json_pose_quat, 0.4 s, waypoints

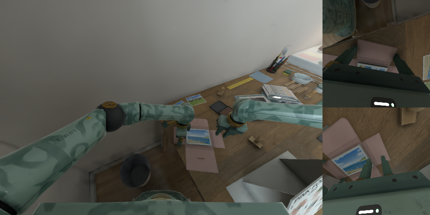R 411 -316 65, 0 3 -100, -32 -95 -3, 28. L 434 -101 12, 0 0 -100, 100 -9 0, 105. Base. Head 0 50. Camera 155 0 588, 64 0 -77, 0 -100 0
{"right": {"position": [0.411, -0.316, 0.065], "rotation": [0.016, -0.987, 0.160, 0.003], "gripper": 0.028}, "left": {"position": [0.434, -0.101, 0.012], "rotation": [0.001, 0.738, 0.674, 0.000], "gripper": 0.105}, "base": [0.000, 0.000, 0.000], "head": [-0.001, 0.873]}

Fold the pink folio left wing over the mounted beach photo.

{"right": {"position": [0.411, -0.316, 0.064]}, "left": {"position": [0.458, -0.101, 0.012], "rotation": [0.003, 0.802, 0.598, 0.004], "gripper": 0.103}}
